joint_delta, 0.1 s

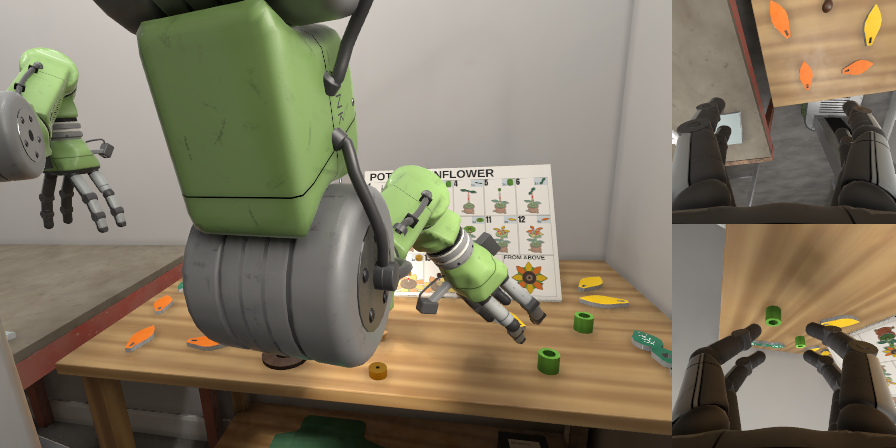R joints -1 -26 23 93 125 79 125, 446 -313 95, 41 -48 -77, 76 65 0, 49, tips 18 -32 147, 18 32 146, -18 31 147, -18 -31 147. L joints 42 -38 79 73 64 -152 112, 324 418 247, 0 0 -100, 0 -100 0, 126, tips 18 74 147, 18 -74 147, -18 -74 147, -18 74 147. Torso joints 795. Base. Camera -149 -307 402, 88 40 -26, 39 -92 -7

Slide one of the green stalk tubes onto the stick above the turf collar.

R591554480445559417455499t500500500i500500500m500499499r500500500 B500500500
